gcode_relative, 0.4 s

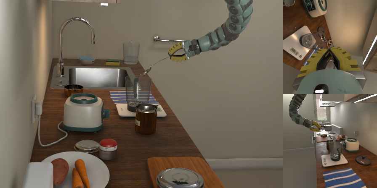R 157 -237 1207, 43 -80 -41, 20 -35 91, 0. Camera 1712 709 1563, -78 -55 -29, -59 81 6

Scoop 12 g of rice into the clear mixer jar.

G91 G1 X73.0 Y64.7 Z-23.2 A0.5 B0.2 C2.4 S0.0
